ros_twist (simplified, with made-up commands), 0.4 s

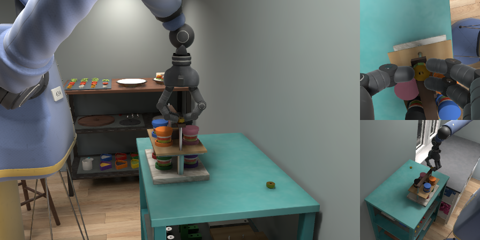R 562 -168 210, -1 -1 -100, -99 17 0, 15, tips 0 -20 158, 15 18 161, -15 18 160. Base. Camera 454 -1282 530, 9 96 -27, 100 -9 0

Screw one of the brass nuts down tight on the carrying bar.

twist: {linear: {x: -0.002, y: -0.003, z: 0.000}, angular: {x: 0.01, y: 0.00, z: -1.83}}
gripper: {position: 0.000}
thumb: {thumb_x: 0.000, thumb_y: 0.000, thumb_z: 0.000}
index: {index_x: 0.000, index_y: 0.000, index_z: 0.000}
middle: {middle_x: 0.000, middle_y: 0.000, middle_z: 0.000}
cmd_vel: {linear: {x: 0.000, y: 0.000}, angular: {z: 0.000}}
